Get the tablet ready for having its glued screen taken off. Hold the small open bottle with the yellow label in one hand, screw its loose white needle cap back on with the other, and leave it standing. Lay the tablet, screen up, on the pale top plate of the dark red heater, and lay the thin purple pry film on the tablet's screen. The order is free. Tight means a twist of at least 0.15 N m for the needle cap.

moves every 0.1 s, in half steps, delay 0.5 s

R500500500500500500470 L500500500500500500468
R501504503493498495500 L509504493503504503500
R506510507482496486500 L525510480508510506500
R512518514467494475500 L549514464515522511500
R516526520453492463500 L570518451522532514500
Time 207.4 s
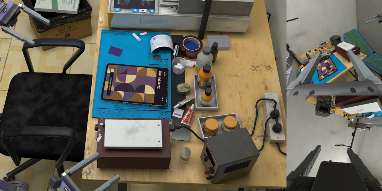C555 R490786394576507564435506576080e363722370 L431779510588518457454519413080e364722447

R515530521448490459500 L583520441528538516500
R516530520450490460500 L588520439531540515500
R513526516456492465500 L588520439533540514500
R511522515461492469500 L590522440535540510500
R512524518457490467500 L590522440536542506500
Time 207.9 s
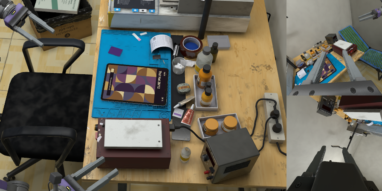C555 R492789397575509566436535568050e367723370 L441782502579530446440524424048e362722447

R515530521448488459500 L589520442537542505500
R519534523441486450500 L591520442538542503500
R520536525436484445500 L592520445538544498500
R522538526434484445500 L591522447538544496500
R522538526435482443500 L591528447539544495500
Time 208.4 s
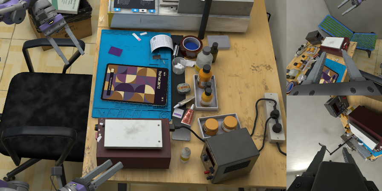C555 R496796402573512568451578539050e375725369 L464788486551556435414533462048e364721456

R520536525437482444500 L589534448540544493500
R520536525437482444500 L587540452539542490500
R520538525438480442500 L576540458532536490500
R519538527438480442500 L561536467528530490500
R520538525438480442500 L555536471526528489500
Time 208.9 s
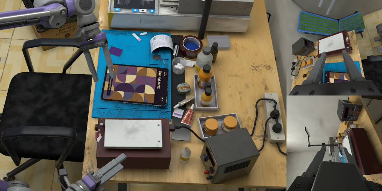C555 R501806409570516570497598481050e386729369 L489794471526579444409539513048e379725464

R520536525438478442500 L558540470526530489500
R519534523443480444500 L568546466529534488500
R517532522448482448500 L580552459532538485500
R514526519459484459500 L587556456536540482500
R508518512470490473500 L587556456538542481500
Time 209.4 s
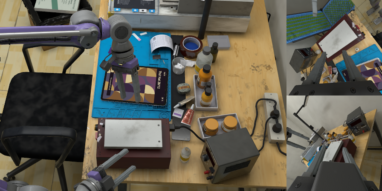C555 R507816416567521572550559437050e396734371 L508804460517591463423536553048e396733464

R504508506485494485500 L587554456538542481500
R501502503 L588554454536542480500
L582556458534538481500
L571556464528532484500
L549550477520522489500
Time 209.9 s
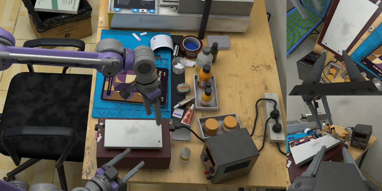C555 R511824421565524572574504432050e402739372 L530818449521597486453523585048e413746458

L522544489509510495500
L505530498
L500512500501500498500
hold
hold
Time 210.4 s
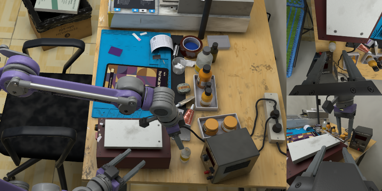C555 R511824421565524572575500433050e403739372 L549833439533594504485501599048e426763450

L500502500
L506516500
L513530499
L516536498
L513536499
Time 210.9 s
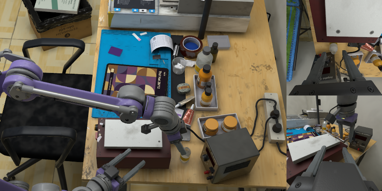C555 R511824421565524572575500433050e403739372 L550837438534594505486500599048e427764450

L511532500
L510530502
L510526502
L508522501
L504512500
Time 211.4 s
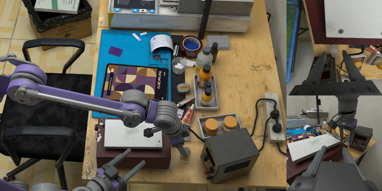C555 R511824421565524572575500433050e403739372 L553844438534594505486500599048e430770449

hold
L500500500
L500500500500500500494
hold
hold
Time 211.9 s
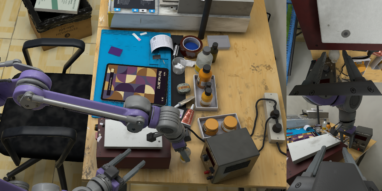C555 R511824421565524572575500433050e403739372 L555850439534594505486500599048e432775449

L500500500500500500494
hold
L500500500500500500494
hold
L500500500500500500494
hold
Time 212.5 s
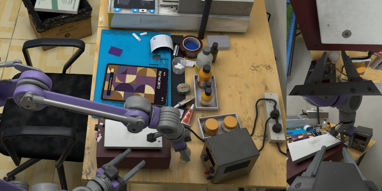C555 R511824421565524572575500433050e403739372 L555850439534594505486500599036e432775449

L500500500500500500494
hold
hold
L500500500500500500492
L500496500
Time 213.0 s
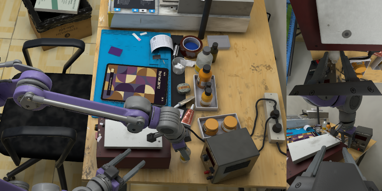C555 R511824421565524572575500433050e403739372 L555850439534594505486500599033e432775449

L494482500
L488466497
L486454496
L487444499
L491428501499502502500
